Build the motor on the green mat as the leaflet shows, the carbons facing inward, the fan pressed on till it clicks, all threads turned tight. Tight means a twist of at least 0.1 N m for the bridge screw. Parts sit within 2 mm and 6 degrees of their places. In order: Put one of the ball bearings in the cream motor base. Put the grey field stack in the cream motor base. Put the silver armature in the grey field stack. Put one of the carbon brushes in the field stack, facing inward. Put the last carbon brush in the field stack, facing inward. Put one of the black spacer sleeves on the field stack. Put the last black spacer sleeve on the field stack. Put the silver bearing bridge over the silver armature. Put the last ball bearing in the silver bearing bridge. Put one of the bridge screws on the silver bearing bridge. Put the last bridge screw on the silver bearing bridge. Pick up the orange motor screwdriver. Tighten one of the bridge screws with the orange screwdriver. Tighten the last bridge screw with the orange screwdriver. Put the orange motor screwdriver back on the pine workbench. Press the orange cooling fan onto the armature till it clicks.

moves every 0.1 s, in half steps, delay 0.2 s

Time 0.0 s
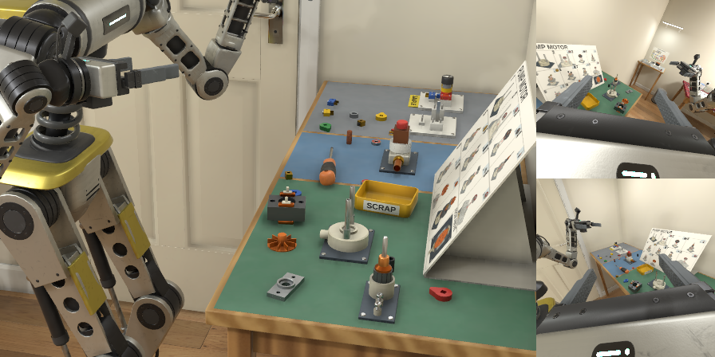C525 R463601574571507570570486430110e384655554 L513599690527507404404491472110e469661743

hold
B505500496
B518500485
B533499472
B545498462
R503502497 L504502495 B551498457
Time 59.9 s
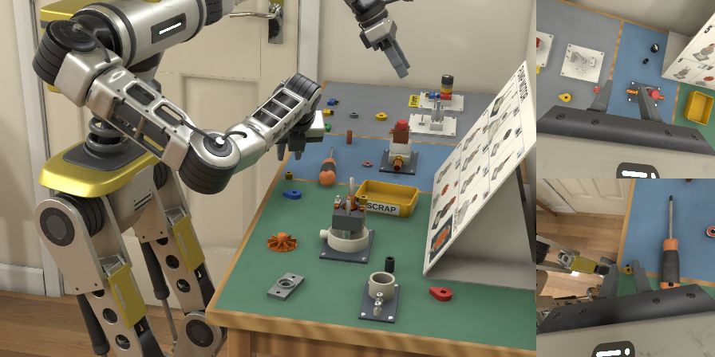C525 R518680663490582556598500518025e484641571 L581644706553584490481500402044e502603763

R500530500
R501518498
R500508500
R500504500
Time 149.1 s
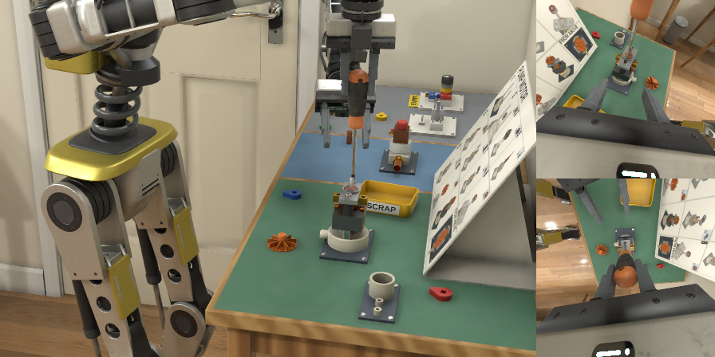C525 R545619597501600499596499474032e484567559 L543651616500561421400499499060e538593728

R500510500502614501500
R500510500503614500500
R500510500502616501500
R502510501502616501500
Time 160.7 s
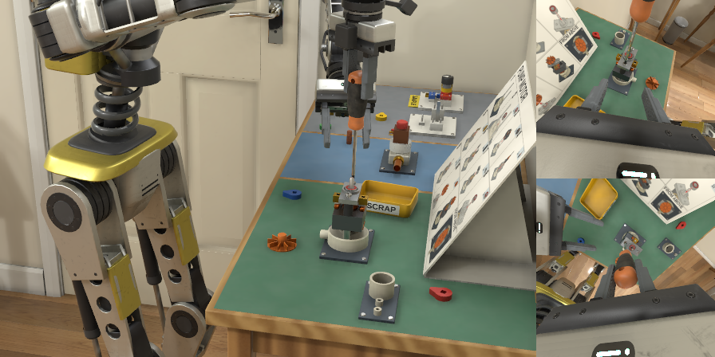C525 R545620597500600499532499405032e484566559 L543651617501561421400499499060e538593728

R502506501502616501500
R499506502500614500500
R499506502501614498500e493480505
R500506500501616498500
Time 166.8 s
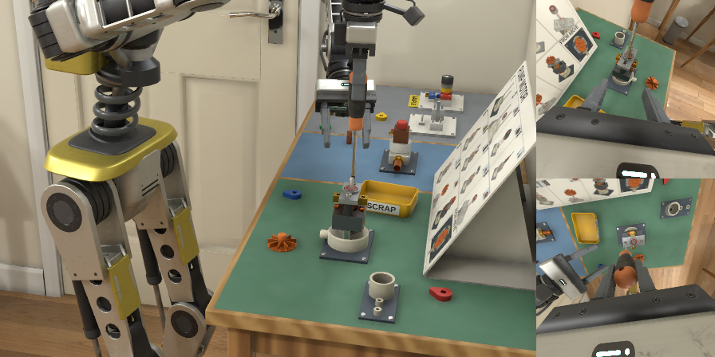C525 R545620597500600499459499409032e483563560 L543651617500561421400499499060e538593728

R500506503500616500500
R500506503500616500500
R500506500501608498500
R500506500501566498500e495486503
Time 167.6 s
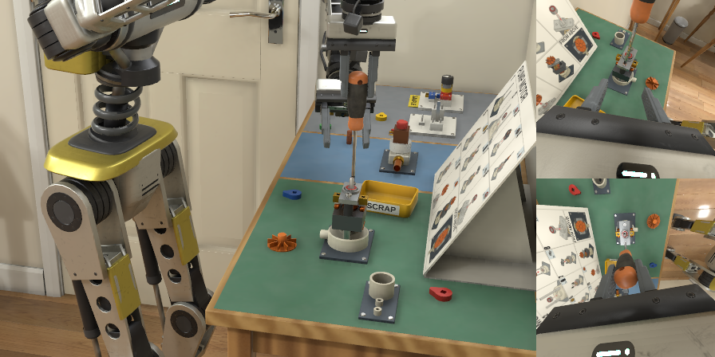C525 R545620597500600500400500502032e482558563 L543651617500561421400499499060e538593728

R502498501502494501500
R502494501500492500500
R499492502501486498500
R500494500501448498500
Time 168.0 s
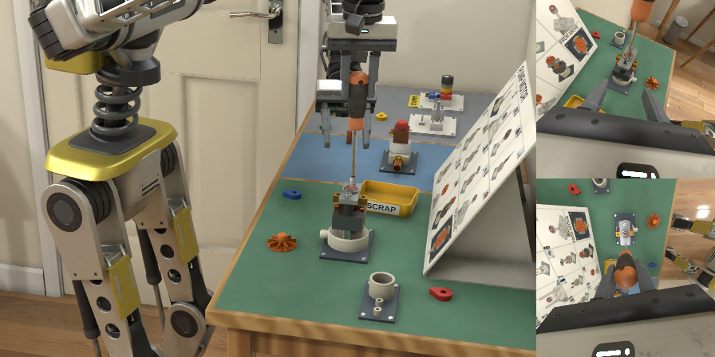C525 R545620597500600500400500498032e482558563 L543651616500561421400499499060e538593728

R501498498500408500500
R503500500500392500500
R502500501500390500500
R500500500500390500500
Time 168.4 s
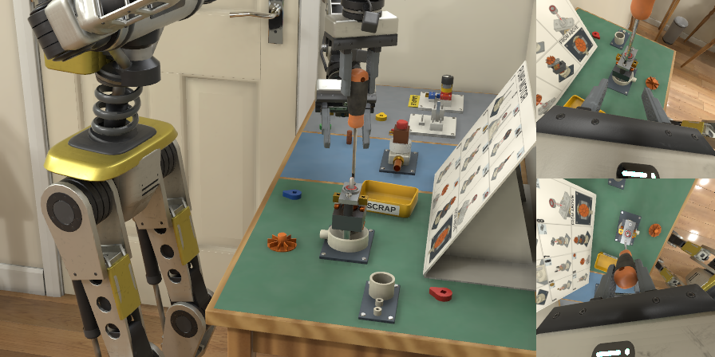C525 R545619597500600500418500443032e483561561 L543651617500561421400499499060e538593728

R500500500500388500500
R502500501500388500500e504510498
R500500503500388500500
R500498503500388500500
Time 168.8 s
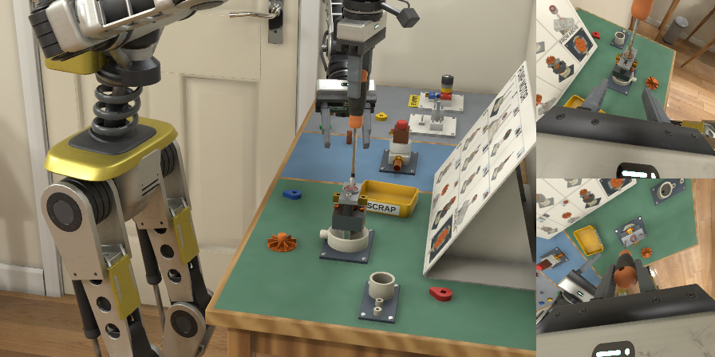C525 R545619597499600500479500402032e484564560 L543651617500561421400499499060e538593728

R499500502500388500500
R500500500500388500500
R499500502500388500500
R497500500500390500500
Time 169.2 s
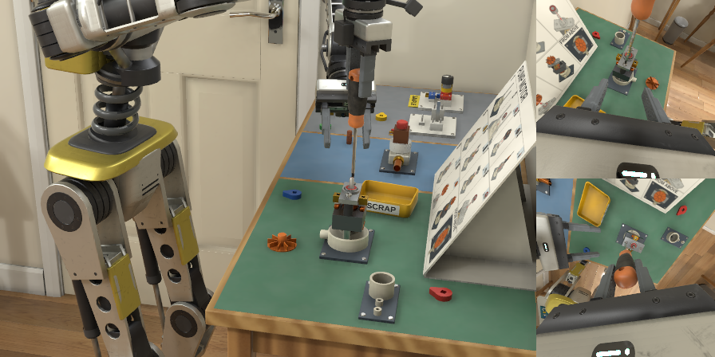C525 R545619598500600500560500420032e485568559 L543651617500561421400499499060e538593728

R498500499500388500500
R500500500500388500500
R499500502500388500500e500506497
R497500500500388500500
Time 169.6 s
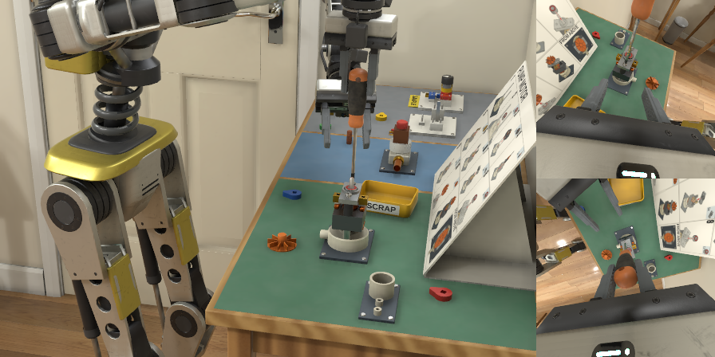C525 R545619597500600499600500503032e485571558 L543651617500561421400499499060e538593728

R498498499500388500500
R500500500500388500500
R500500500499388502500
R498500499500388500500
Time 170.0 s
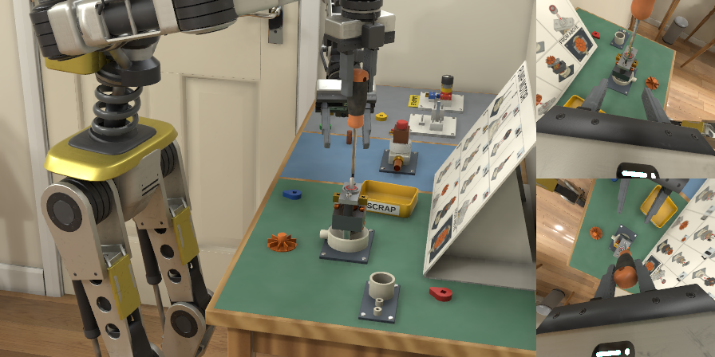C525 R545619597501600500563500578032e485573557 L543651617500561421400499499060e538593728

R498500499500396500500
R501502498500436500500
R502506501
R499508502500496500500
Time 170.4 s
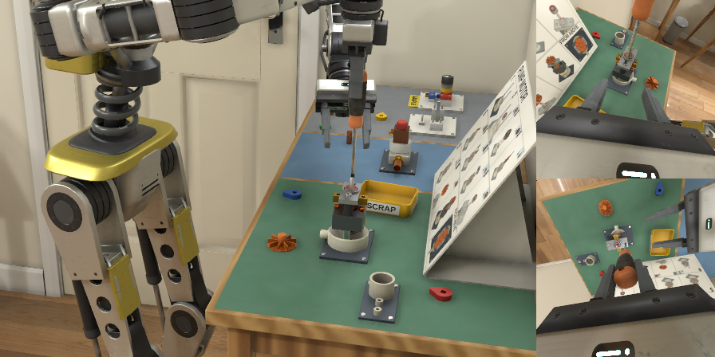C525 R545619597501600500501500600032e485575557 L543651617500561421400499499060e538593728

R500508500500508500500
R500508500500548500500
R502506501500592500500e496486502
R500506503500610500500
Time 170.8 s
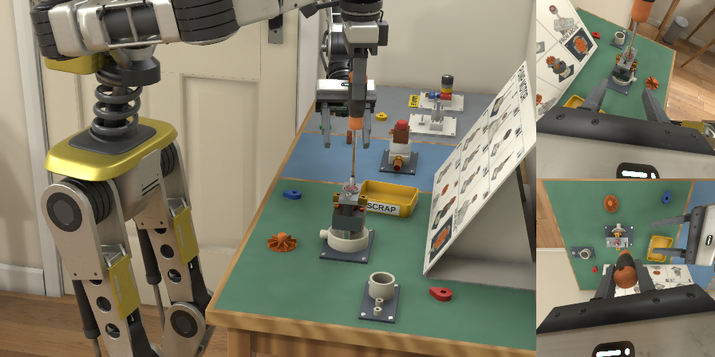C525 R545620597501600500512500599032e486575557 L543651617501561421400499499060e538593728

R502506501500614500500
R500506500501616498500
R500506500503616500500
R502506501502614501500
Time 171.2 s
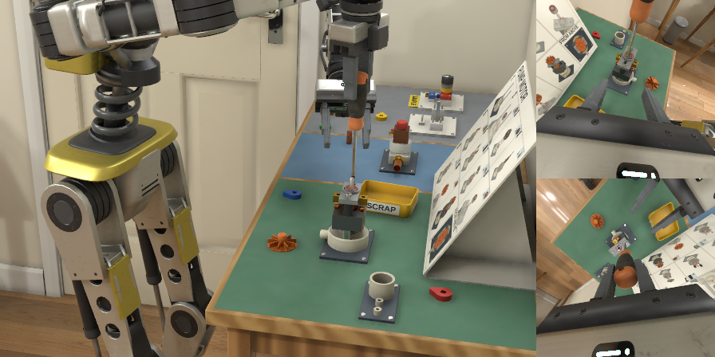C525 R545620598501600499582500557032e485572557 L543651617500561421400499499060e538593728

R502506501502614501500
R502506501500616500500
R500506500501616498500
R500506500503616500500e496486502
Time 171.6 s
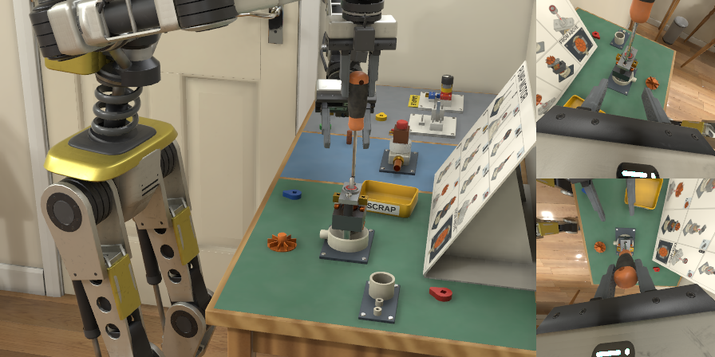C525 R545620597500600499599500485032e485570558 L543651617500561421400499499060e538593728

R501506498503616500500
R502506501502614501500
R502506501500614500500
R500506500501616498500
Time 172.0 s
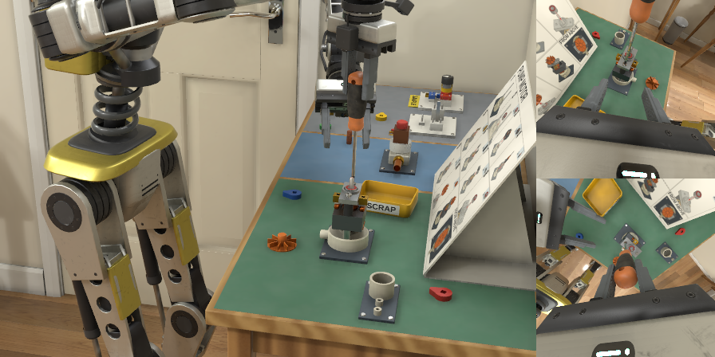C525 R545620597500600499552499415032e484567559 L543651617500561421400499499060e538593728

R500506500501616498500
R500506500503614500500
R500506500503614500500e496482505
R500506500501616498500
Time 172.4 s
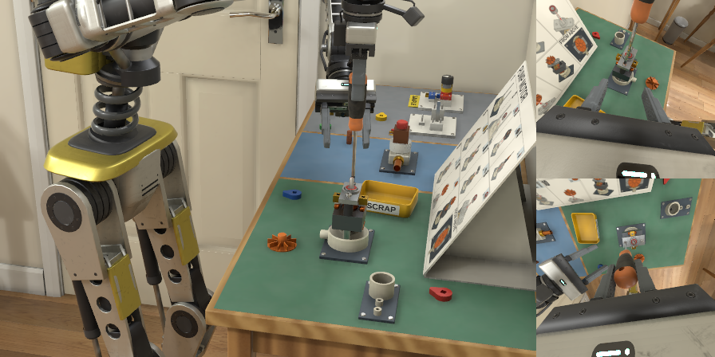C525 R545620597500600499468499405032e484564560 L543651617500561421400499499060e538593728

R499506502500616500500
R502506501500614500500
R500506500501606498500
R500506500501568498500
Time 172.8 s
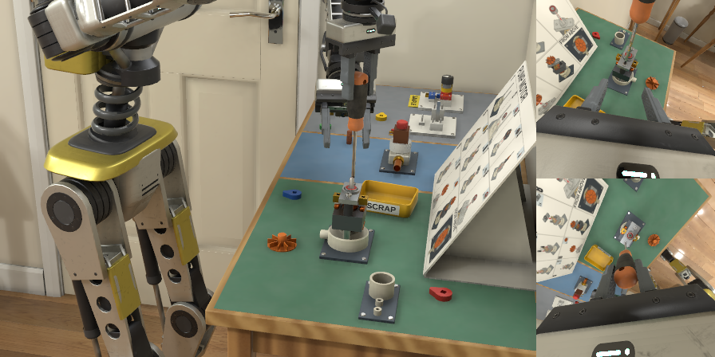C525 R545620597500600500404500473032e483560562 L543651617501561421400499499060e538593728

hold
hold
hold
R500502500501498498500
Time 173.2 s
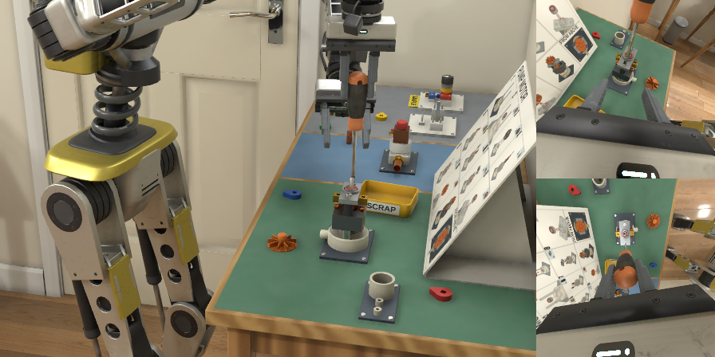C525 R545620597500600500400500502032e482559562 L543651617500561421400499499060e538593728

R500498500501496498500
R502494501500494500500
R502492501500484500500
R502494501500448500500
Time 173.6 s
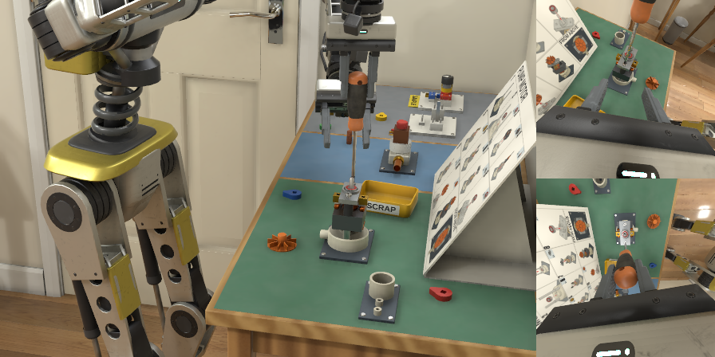C525 R545620597500600500400500499032e482559562 L543651616500561421400499499060e538593728

R501498498500410500500
R501500498500392500500
R500500500500388500500e504512495
R500500503500388500500
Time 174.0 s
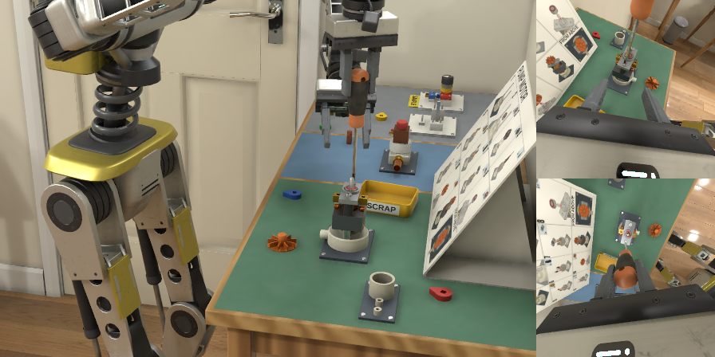C525 R545619597500600500412500452032e483562561 L543651617500561421400499499060e538593728

R500500503500388500500
R500500500500390500500
R500500500500390500500
R502500501500388500500
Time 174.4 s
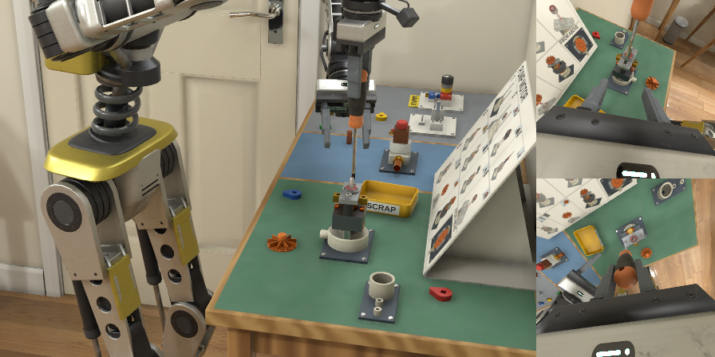C525 R545619597500600500478500402032e484565560 L543651617500561421400499499060e538593728

R499500502499388502500
R499500502500388500500
R499500502500388500500
R500500500500388500500e501506498
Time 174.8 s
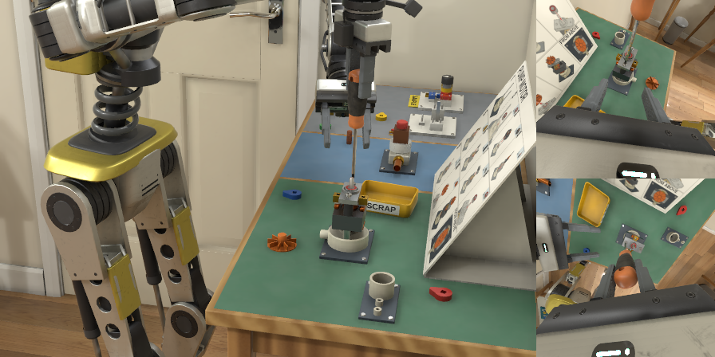C525 R545619597500600499559500420032e485568559 L543651617500561421400499499060e538593728

R499500502500388500500
R497498500500388500500
R498500499500388500500
R500500500500388500500
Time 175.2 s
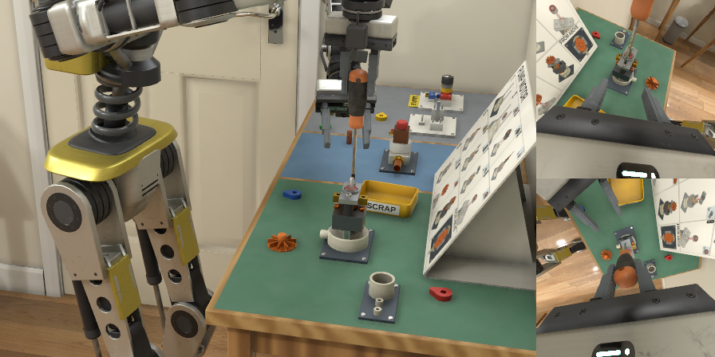C525 R545619598500600500600500492032e485571558 L543651617500561421400499499060e538593728

R500500500499388502500
R498500499499388502500
R498500499500388500500
R498500499500388500500
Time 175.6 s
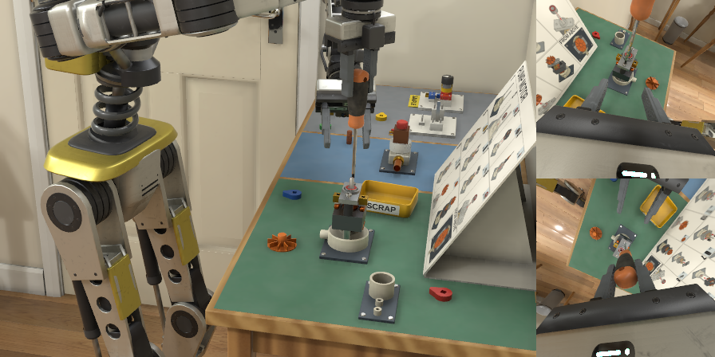C525 R545619597500600500571500570032e485573557 L543651617500561421400499499060e538593728

R500500500500396500500e500500500
R500502500500436500500
R500506500500478500500
R500508500
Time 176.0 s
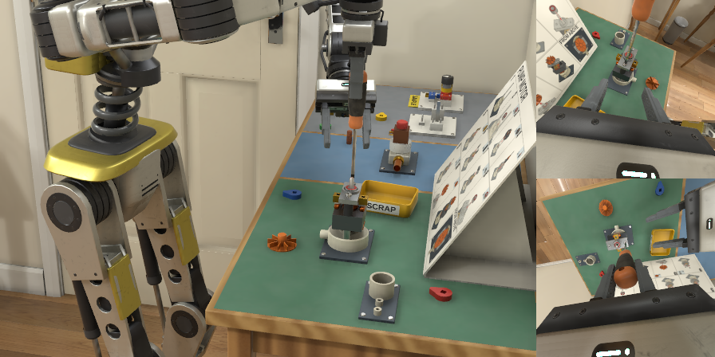C525 R545620597501600500498500600032e485574557 L543651617500561421400499499060e538593728

R500508500500508500500
R500506503500548500500
R502506501500592500500
R502506501502610501500
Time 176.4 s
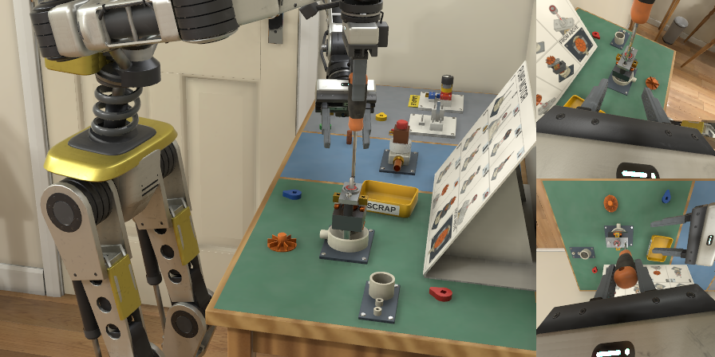C525 R545620597501600500512500599032e485574557 L543651617501561421400499499060e538593728

R502506501503614500500
R500506503500616500500
R500506503500608500500
R500506500502568501500
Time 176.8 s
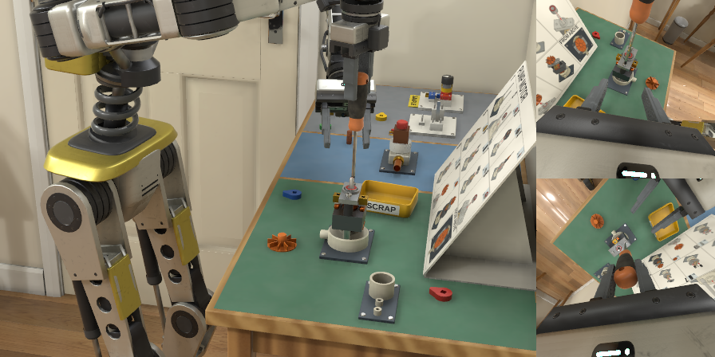C525 R545620597501600499575500566032e485573557 L543651617500561421400499499060e538593728

hold
hold
R499506502500502500500
hold
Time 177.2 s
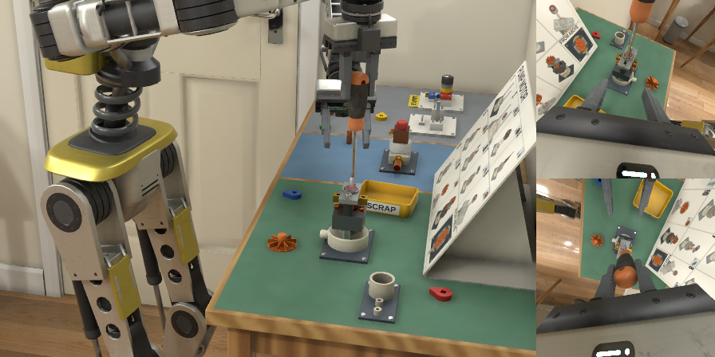C525 R545620597500600499595500531032e485572557 L543651617500561421400499499060e538593728

R500506500
R500506500502506501500
R500506500502528501500
R500506500502550501500
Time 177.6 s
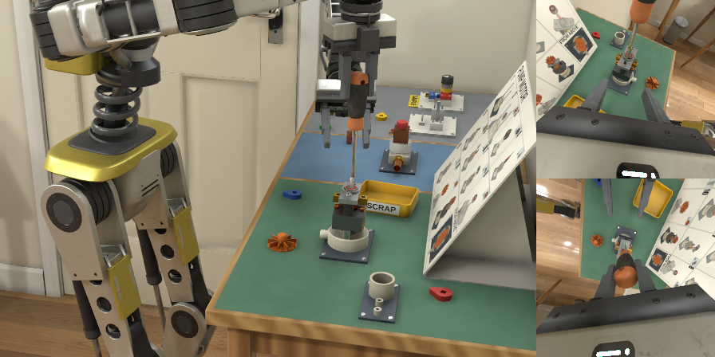C525 R545620598501600499596500529032e485572557 L543651617500561421400499499060e538593728

R502506501502560501500
R502506501502564501500
R500506500502564501500
R500506500502562501500
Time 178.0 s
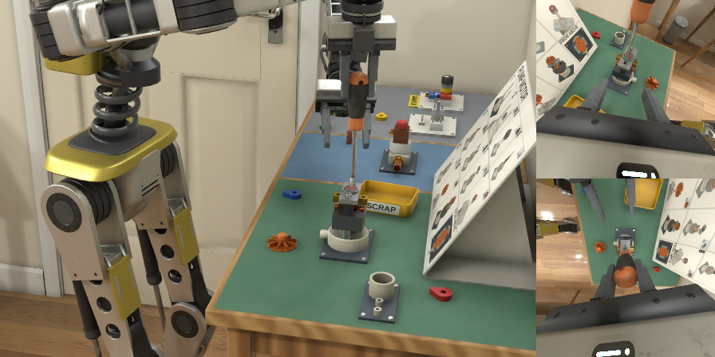C525 R545620597500600499600500495032e485571558 L543651617500561421400499499060e538593728

R500506500502548501500e497492500
R499506502500532500500
R499506502500524500500
R500506500502522501500
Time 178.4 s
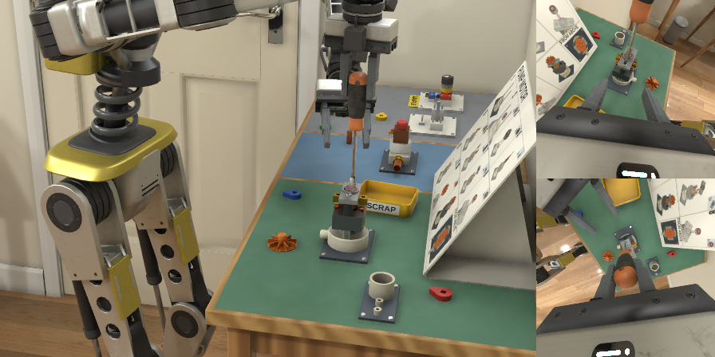C525 R545620597500600499591499458032e485570558 L543651617500561421400499499060e538593728

R500506500502522501500
R500506500502524501500
R500506500502524501500
R500506500502524501500
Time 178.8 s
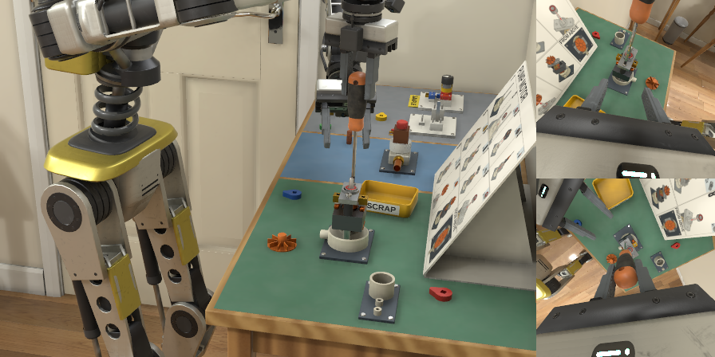C525 R545620597500600499583499444032e485569558 L543651617500561421400499499060e538593728

R499506502502522501500
R499506502500522500500
R499506502502524501500
R500506500502528501500
